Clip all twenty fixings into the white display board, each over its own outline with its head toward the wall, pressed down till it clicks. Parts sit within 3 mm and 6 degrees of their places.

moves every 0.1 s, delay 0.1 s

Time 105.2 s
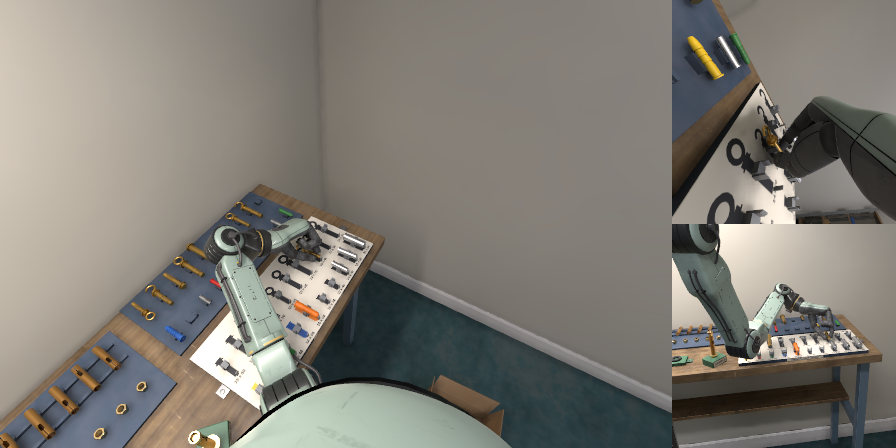C549 R486678378557582493549473583000t519543648i522570650m508553576r486551567e482657281

hold
Rt501498500i500502500
hold
Rt500499500m500500501r500500501
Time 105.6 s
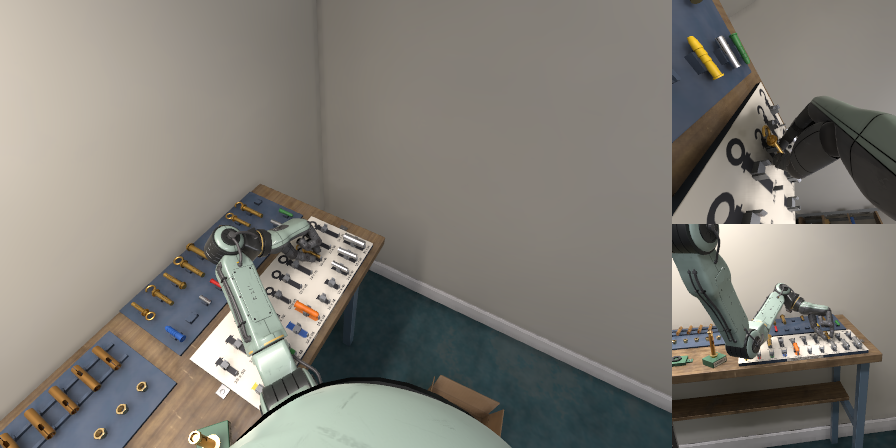C549 R486678378557582493549473583002t520542648i522572650m508553576r486551567e482657281

Rt500498500m500498504r500499506
Ri499501500m500499508
Rt500498500m500500506r500499507
Rm500500504r500499506
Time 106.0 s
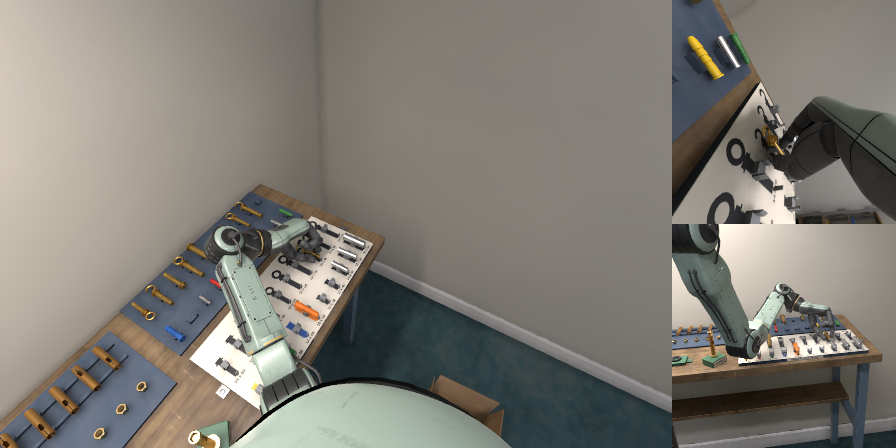C549 R486678378557582493549473583003t520540648i521573650m508552583r486549574e482657281

Ri500501500m500500503r500499505
hold
R500500500499500501500m500500503r500500502
R501500501494500503500m500500503
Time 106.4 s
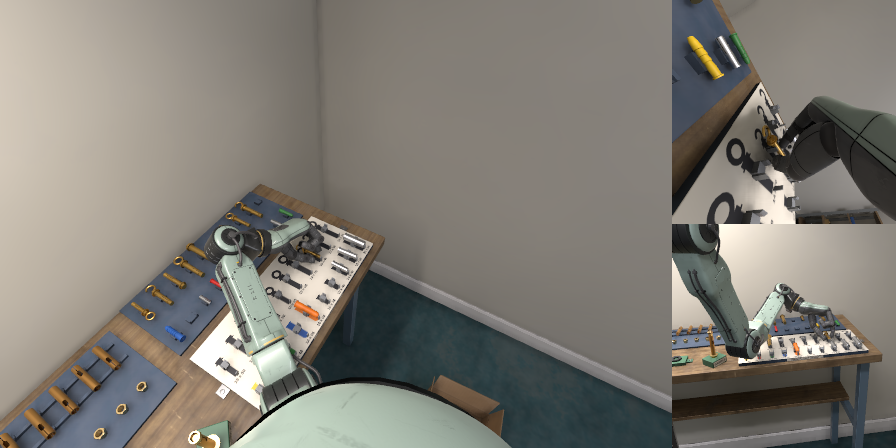C549 R486678378557582492549474583004t520539648i521574650m508551586r486548579e482657282

R501499502489500506500
R501499503488500507500m499501502
R502500503489500507500m499501502
R501499501
